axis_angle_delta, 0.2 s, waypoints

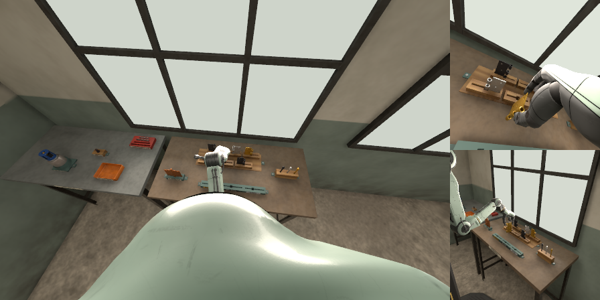R 562 -66 994, 3 5 -100, 85 -53 0, 34, tips 19 18 148, 19 90 150, 8 54 76, -14 51 67. Base. Camera 100 -14 1795, 55 -11 -83, -19 -98 0

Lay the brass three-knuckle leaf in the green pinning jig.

position: -0.9 1.5 0.0; rotation: 0.03 -0.01 1.00 16.3; gripper: 1.9; thumb: 0.0 0.8 -0.1; index: 0.1 -0.8 -0.1; middle: 0.0 0.0 0.0; ring: 0.0 0.0 0.0
base: 0.0 0.0 0.0
